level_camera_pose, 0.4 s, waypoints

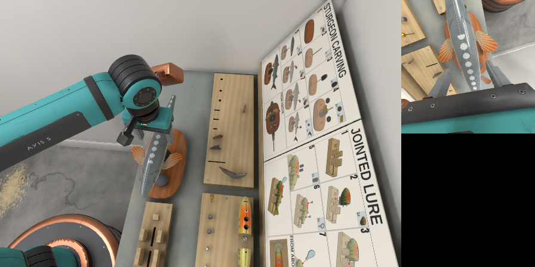R -138 600 333, 0 100 0, -98 0 19, 73. Base. Camera 1645, -2 87 50, 100 3 0
R465650333500600500402500519073 B500500500

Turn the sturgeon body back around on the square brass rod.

R465653333500600500402500519070
